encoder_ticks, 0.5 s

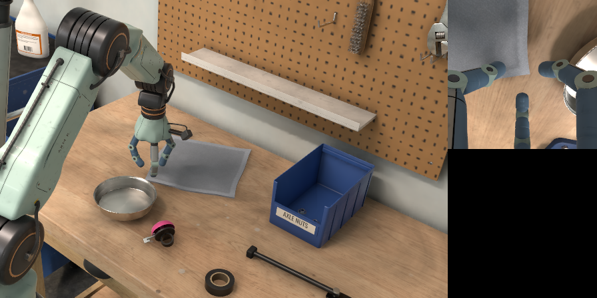R joints -61 33 92 -10 51 -146, 243 472 929, 0 0 -100, -83 -56 0, 45, tips 0 -31 146, 26 15 146, -26 15 146. Torso joints 256. Camera 199 -786 1786, 15 83 -53, 99 -13 8
1350,2425,3100,1934,2626,384,45,0,-31,146,26,15,146,-26,15,146,256

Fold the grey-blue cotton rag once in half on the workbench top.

1351,2433,3104,1932,2614,371,46,0,-31,147,27,15,146,-27,15,146,256
